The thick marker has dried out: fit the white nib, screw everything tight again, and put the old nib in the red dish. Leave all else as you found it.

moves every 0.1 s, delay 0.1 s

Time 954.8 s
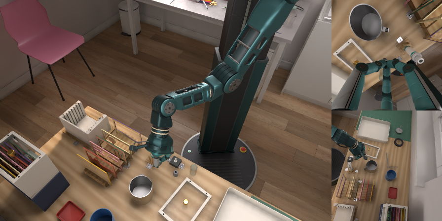C549 R492703358501600501525499597002t500489652i507504652m492505652e552644410

R505534486499503501500
R504532491
R502530494499502500500
R501526497499502500500
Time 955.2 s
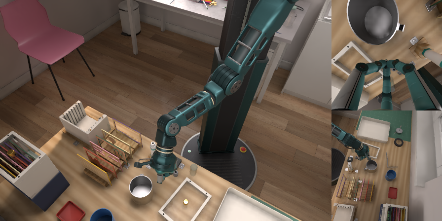C549 R495718351500600501528499596002t500489652i507504652m492505652e550641405

R500521499500502501500
R500517500500502501500
R500512500
R500508500
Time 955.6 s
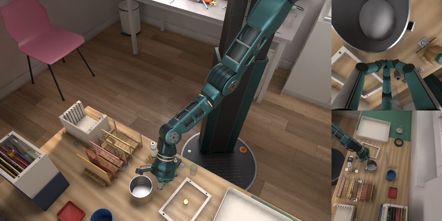C549 R495728350500600501531499595002t500489652i507504652m492505652e546637401

R500504500
hold
hold
R500500500500499500500t500508496i491494494m510493494
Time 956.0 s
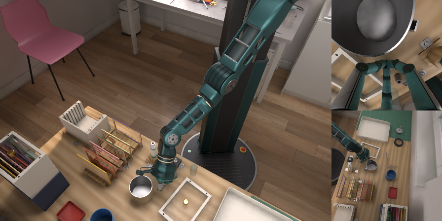C549 R495730350500600500531500595002t500489652i507504652m492505652e544635399

R500500500t500503499i497498498m503498498
R500500500500498500500t500499500i501500500m499500500
Rt500499500m499501500
R501501500500498500500t500498500i501501500m499501500
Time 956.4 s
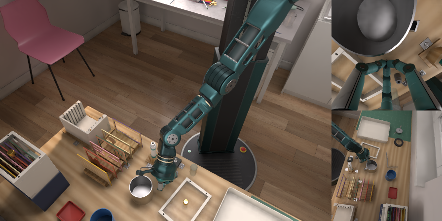C549 R495730350500600500530500596004t500488653i508505652m491505653e544635399

R501500500500498500500t500498500i502501500m498501500
R500494500500494499500t500494500i507504500m495503500
R500487501500489500500t500494500i507504500m495503500
R502480505500487500500t500497500
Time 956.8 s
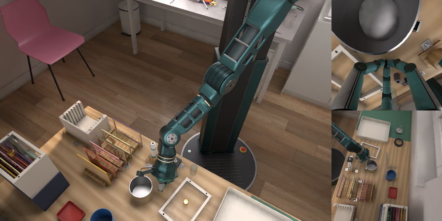C549 R495729350500600500525500597010t500485653i510506652m489507653e543635400

R506476512500487500500
R514480527500488500500
R521488541500488499500
R523496544500487499500
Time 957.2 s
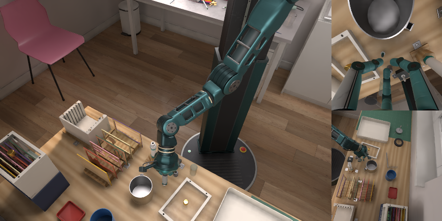C549 R498720356499600500506500600019t500482653i516509653m485509653e552643409

R520501540500487500500
R516506531501487500500
R511508521501488499500
R505505510501492499500
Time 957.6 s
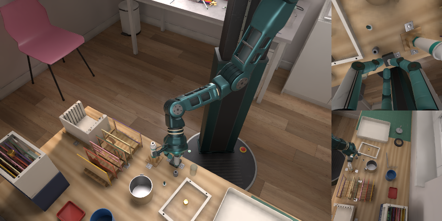C549 R506720373499600500486500599019t500482653i516509653m485509653e562650420

hold
R500501500
hold
R500501500
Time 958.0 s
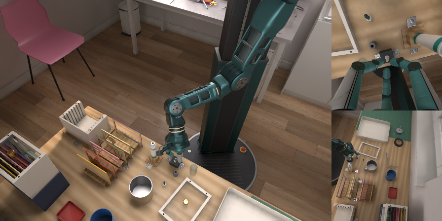C549 R507722375500600500479499598019t500482653i516509653m485509653e562650420

R500506500
R499512501
R499515501
R499514500
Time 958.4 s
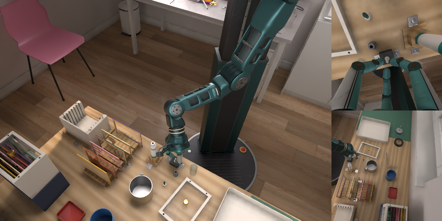C549 R508724376500600501479499598019t500482653i516509653m485509653e561650420

R500509500
hold
hold
R501500500
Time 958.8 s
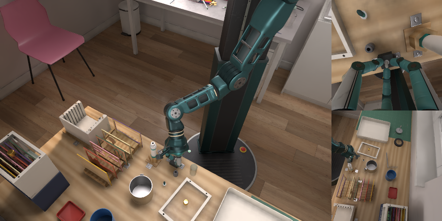C549 R507728376500600501479499598019t500482653i516509653m485509653e560649420

Rt500503500i497499500m503498500
Rt500505500i496497500m505497500
Rt500505500
Rt500505500i495497500m505497500
Rt500505500i495497500m505497500
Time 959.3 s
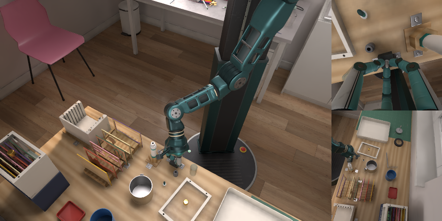C549 R507728376500600501479499598011t500486653i513507653m488507653e560649420

Rt500505500i495497500m505497500
Rt500501500i499499500
Rt500504497i494497496m506497496
Rt500508495i489494493m511494493
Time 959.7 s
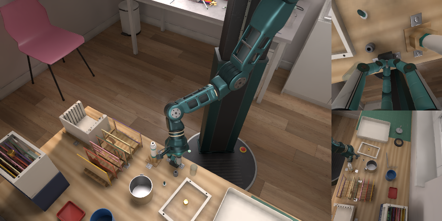C549 R507728375500600501479499598005t500489653i510506654m491505654e560649420

Rt500512493i485491490m514492490
Rt500511494i486492491
hold
Rt500510495
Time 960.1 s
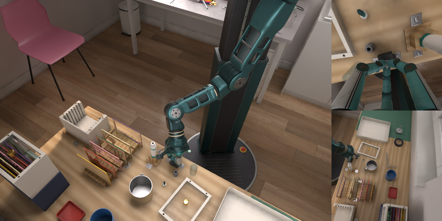C549 R507728376500600501479499598002t500490652i509505652m492504652e560649420

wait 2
R500492500
R500483500
R499472500
R497464500
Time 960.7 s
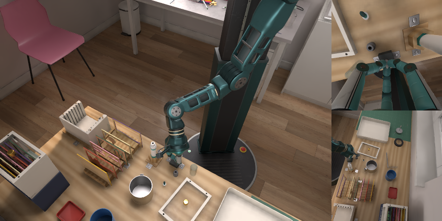C549 R507725376500600501479499598003t500490652i509505652m492504652e561650420

R492457502
R486454503
R476457504
R468464506
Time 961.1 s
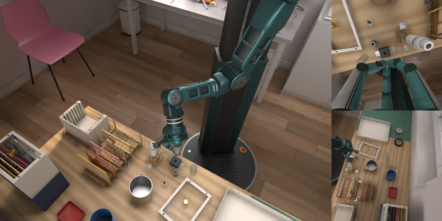C549 R504707376499600500479500598002t500490652i509505652m492504652e561650421

R464476507
R465487507
R471496505
R479500504
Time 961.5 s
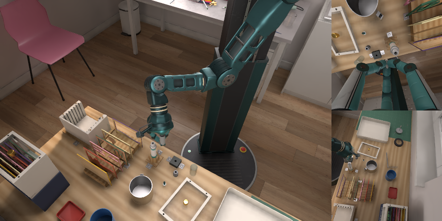C549 R490696379500600500480500598002t500490652i509505652m492504652e548644418

R489501502
hold
R500500500
hold
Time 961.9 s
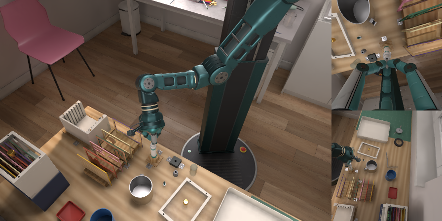C549 R484696380500600501479499598002t500490652i509505652m492504652e543641418

hold
R500501500
R500502500
R500504500
R500504500
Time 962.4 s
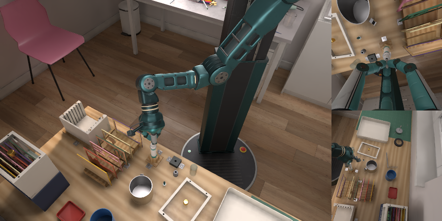C549 R484696380500600501479499598002t500490652i509505652m492504652e543641418

R500506500i487491492
R500507500i487491492
R500506500i487491492
R500504500i487491492
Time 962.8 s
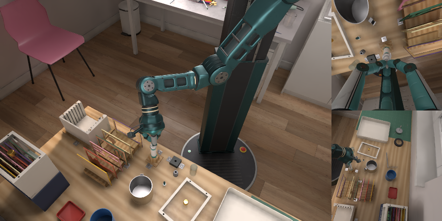C549 R484699380500600501479499598002t500490652i509505652m492504652e543641418

R501502500499500500500i487491492
Ri487491492
Ri487491492
Ri487491492
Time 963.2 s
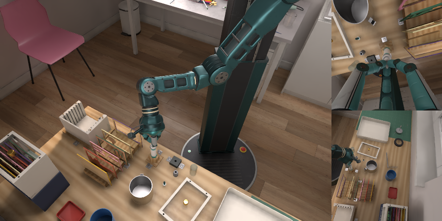C549 R484700380500600500479500598002t500490652i509505652m492504652e543641418

Rt500507496i490493494m510494494
R500501500500501500500t500503499i497497498m503498498
Rt500499500i501500500m499500500
R500500500500502500500t500499500i501501500m499501500
Rt500498500i502501500m499501500
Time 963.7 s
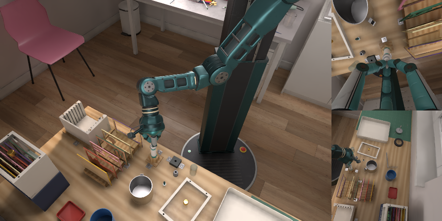C549 R484700380500600500480500598004t500489652i510506653m492505653e543641418

R500500500500502500500t500498500i502501500m498501500
R500500500500502500500t500494500i505503500m494504500
R500495500500503500500t500489500i509505500m489506500
R501489500500505500500t500489500i510506500m489506500
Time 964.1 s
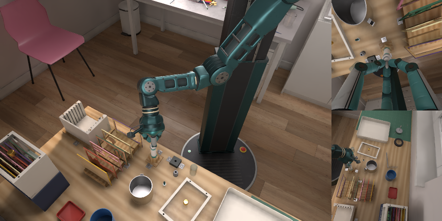C549 R484700380500600500483500599010t500486652i512507653m489506653e543641418

R502481499500506500500t500492500
R505476496500506500500
R513481489500506500500
R523491482501506500500
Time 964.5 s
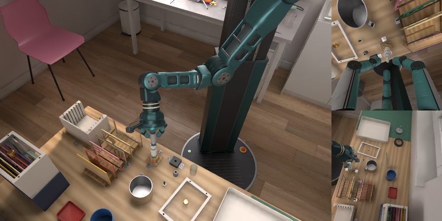C549 R485693379500600499491500600033t500475652i522512653m479512653e545642418

R530506476501506500500
R532519474500506500500
R530530477500506500500
R525538481500505500500
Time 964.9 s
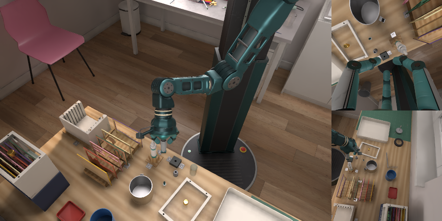C549 R496694370500600500500500600034t500475652i522513653m478512653e555647416

R519543485499505500500
R514544488499506500500
R510542492499506500500
R506537496500506500500
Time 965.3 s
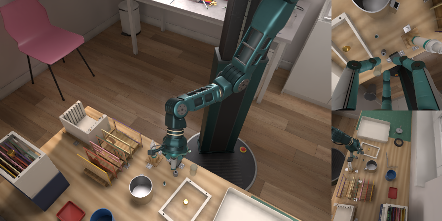C549 R505712363500600501509499600034t500475652i522513653m478512653e562649416

R503529499500506501500
R501520499499505501500
R500511500499503500500
hold
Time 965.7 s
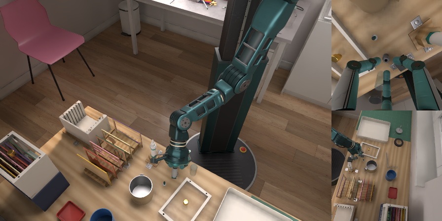C549 R507725362500600500517500598034t500475652i522513653m478512653e562649415

hold
hold
R501506499
R502513499
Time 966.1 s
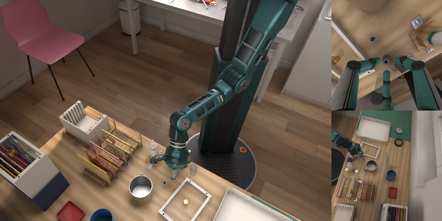C549 R507726362500600500518500598034t500475652i522513653m478512653e562649415

R501516499
R500515499
R500510500
hold
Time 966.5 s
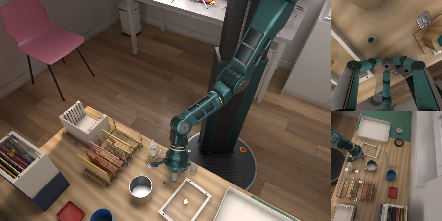C549 R507732361500600500518500598034t500475652i522513653m478512653e560648413

hold
hold
Rt500502500i497498500m503498500
R500500500500499500500t500505500i495497500m505497500
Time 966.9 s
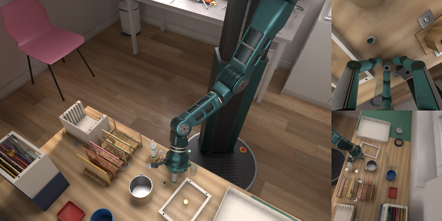C549 R507733361500600500518500598034t500475652i522513653m478512653e560648413

R500500500500498500500
Rt500505500i495497500m505497500
R500500500500498500500t500505500i496497500m504498500
R500499500500497500500t500507497i491495495m509495495
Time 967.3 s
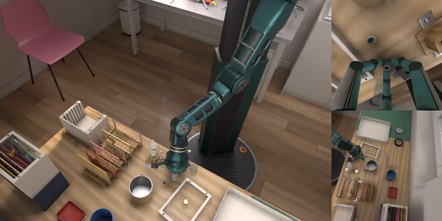C549 R507733362500600500517500599023t500480652i518510653m483510653e559648413

R500493500500491500500t500501500i498499500m502499500
R500486500500485500500t500506498i491495496m509495496
R498478502500482500500t500512495i484491492m516491492
R495472504500481500500t500517491i478487486m522487486
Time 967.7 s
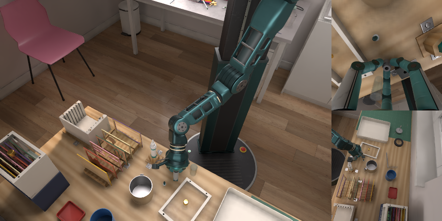C549 R507730361500600500504500600018t500482652i515509653m485508653e559648413

R491466508500482500500t500514493i482489489m518489489
R487462510500482500500t500511494i485491491m515491491
R483461513501481499500t500509496i487492493m513492493
R480461515501481499500i488493493m512493493
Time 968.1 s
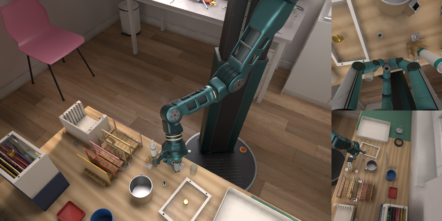C549 R503716364499600499476500597016t500484652i514508652m487508652e556647415

R478462517500482499500t500509496
R477464518500482499500t500508496i489493494m511493494
R476467519501481500500
R475471519501481500500
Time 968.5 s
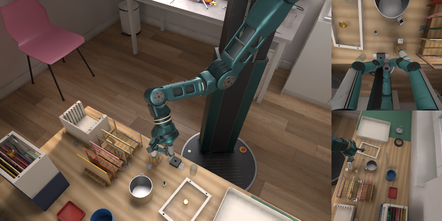C549 R494700371500600499450501587016t500483652i514508652m486508652e546642414

R478481517501482499500
R482493514501482499500t500510495i488493493m512493493
R489508509501482500500
R496518504500481500500
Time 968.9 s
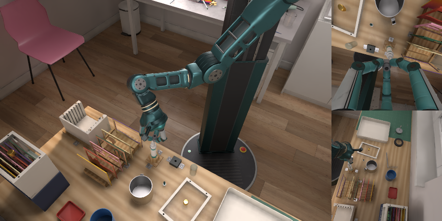C549 R485691379500600500428500569016t500483652i514508652m486508652e534634414

R500519500500481500500t500510495i486492492m514492492
R500515499500483500500t500511495i485491492m515491492
R500508500500490500500i485491491m515491491
R500503500t500512494i485491491m515491491
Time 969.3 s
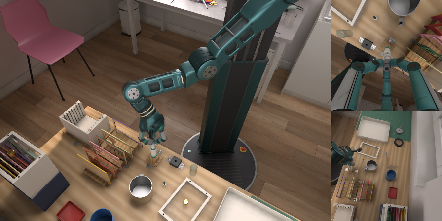C549 R484699380500600500412500547016t500483652i514508652m486508652e529628411

Rm515491491
Ri485491492m515491491
hold
hold
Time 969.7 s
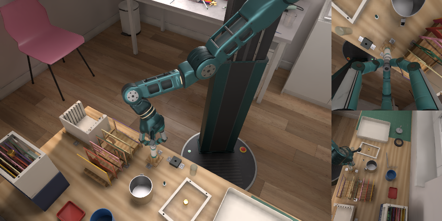C549 R484699380500600500410500544016t500483652i514508652m486508652e528627410

hold
hold
R499501501
R498503501
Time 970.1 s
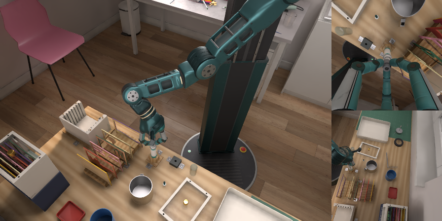C549 R484700380500600500410500545016t500483652i514508652m486508652e528627410

R498504501501503500500
R500503500500507500500
R500503500500511500500
R501504500500512500500
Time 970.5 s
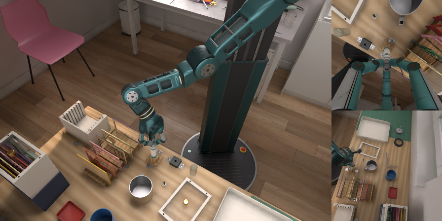C549 R483701380500600500413500549016t500484651i514508652m486508652e528627411

R500502500500508500500
R500500500
hold
hold
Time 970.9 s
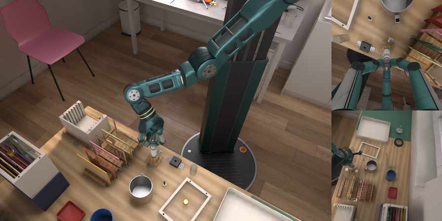C549 R483702380500600500419500559016t500484651i514508652m486508652e529629412

R500501500500502501500
R500503500500504501500
R500504500500505500500
R500504500500508500500
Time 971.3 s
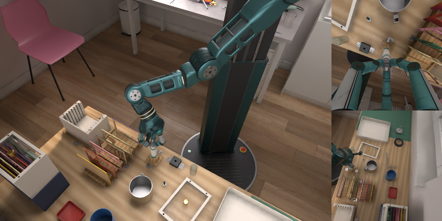C549 R483702380500600500421500562016t500484651i514508652m486508652e530630412

R500502500500523500500
R500502501500540500500i485490491m515490491
R501502501500548500500
R501502500500549500500
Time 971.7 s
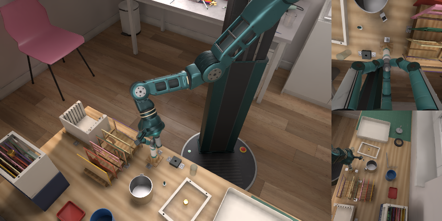C549 R483703380500600500453499589016t500484651i514508652m487508652e535635415

R501502500500549500500i484490491m515490491
R501502500500549500500
R500502500500550501500
R500502500500550501500
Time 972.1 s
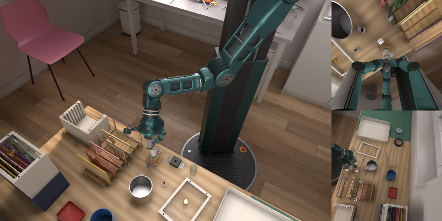C549 R483703380501600501524499597015t500484651i514508652m487508652e548644419

R501502500500549501500
R501502500500546501500i484490491m516490491
R500502499500529501500i485490491m515490491
Ri485490491m515490491
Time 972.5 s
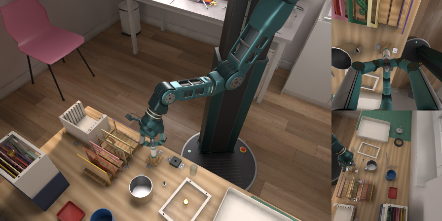C549 R483703380500600500580500560015t500484651i514508652m487508652e556648419

Ri485490491m515490491
Ri485490491m515490491
Rt500509496i488492493m512492493
Rt500503499i496497498m504497498
Rt500499500i501500500m499500500
R500502500500499500500t500499500i501501500
R500502501500495500500t500498500i501501500m499501500
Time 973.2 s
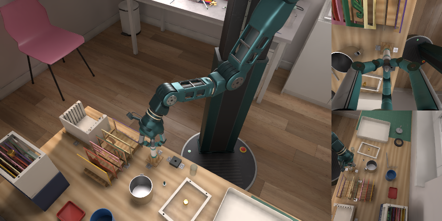C549 R483703380500600500582500557017t500483652i515509652m486508652e557648418

R501502501501480499500t500498500i502501500m498501500
R501501500501463499500t500496500i503502500m497502500
R499499500500452500500
R499499500499446500500t500498500m497502500
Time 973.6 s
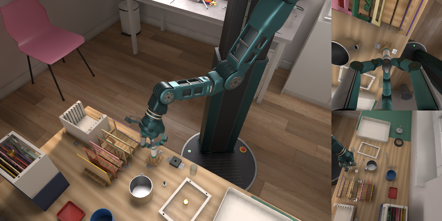C549 R484704380501600501562499579023t500480652i517510652m484509652e555647419

R499499500499444500500
R499499500500444500500i501501500m498501500
R499499500500444500500t500499500
R500499500500444499500
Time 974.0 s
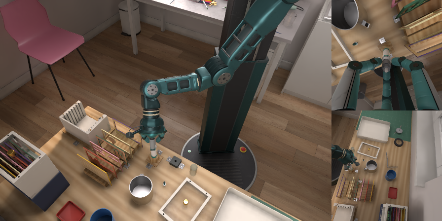C549 R483703380499600501485499599028t500478652i519511652m481511652e543641418

R500499500500445499500
R500499499500449499500
R501499499500467499500
hold
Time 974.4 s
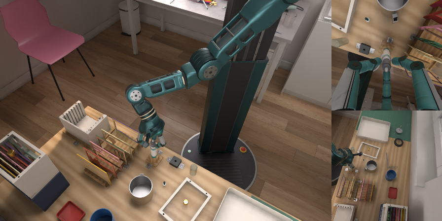C549 R483703380500600500418500557029t500477652i520511652m480511652e529629412

hold
hold
Rt500504500i496498500m504498500
R499500500500501500500
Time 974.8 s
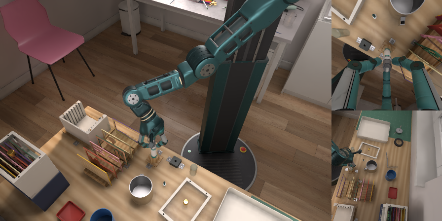C549 R484703380500600500412500548029t500477652i520511652m480511652e527626410

R499500500500502500500i496498500m504498500
Rt500504500i496498500m504498500
R500500500500501501500t500503499i495497498m505497498
R500500500500504501500t500514493i482490489m518490489
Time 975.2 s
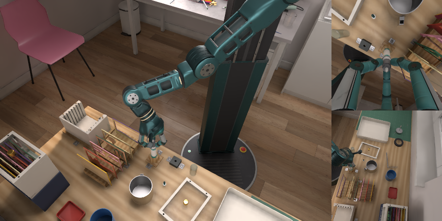C549 R483703380500600500413500550021t500481652i516509652m484509652e527626410

R501500500500518500500t500523487i471483479m529483479
R501500501500534500500t500522487i472484479m528484479
R501500501500545500500t500521488i473484480m527484480
R501500500500551500500t500519489i475485482m525485482
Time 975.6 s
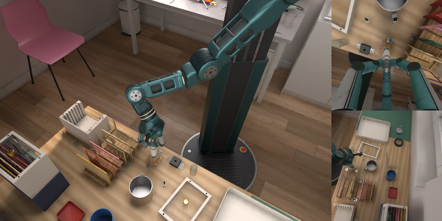C549 R483703380500600500429499571015t500484651i514508651m487508651e532632413

R501499500500554500500t500520488i474485481m526485481
R501499500500555500500
R501500500500555501500
R501500500500555501500t500521488i473484480m527484480
